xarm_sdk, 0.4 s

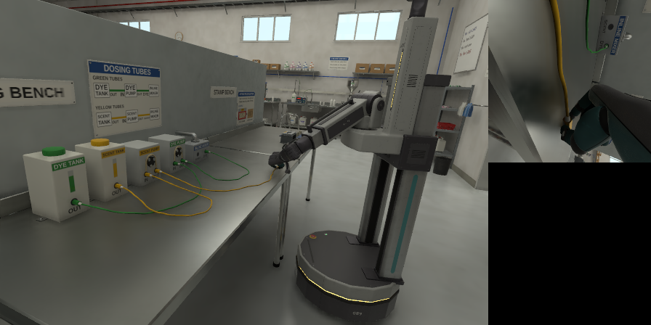R 488 87 11, -28 -76 -59, 95 -31 -5, 0, tips 16 40 120, 16 63 122, 6 35 84, -8 30 75, -18 32 67. Base. Camera 557 1558 443, 8 -96 -27, -99 -10 6
arm.set_servo_cartesian([488.2, 87.4, 11.3, -175.2, 53.7, 76.0])
arm.set_gripper_position(0)
arm.move_thumb(15.8, 40.0, 119.8)
arm.move_index(15.7, 62.6, 122.1)
arm.move_middle(6.5, 34.8, 83.9)
arm.move_ring(-8.3, 30.4, 75.3)
arm.move_little(-17.6, 31.5, 66.9)
base.move(0.0, 0.0, 0.0)

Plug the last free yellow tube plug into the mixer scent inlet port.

arm.set_servo_cartesian([487.9, 87.4, 10.4, -174.9, 53.7, 76.2])
arm.move_thumb(19.6, 67.3, 104.9)
arm.move_index(22.3, 31.6, 108.6)
arm.move_middle(6.4, 33.2, 78.3)
arm.move_ring(-8.2, 28.9, 69.7)
arm.move_little(-15.6, 30.1, 60.7)
base.move(0.0, 0.1, 0.0)
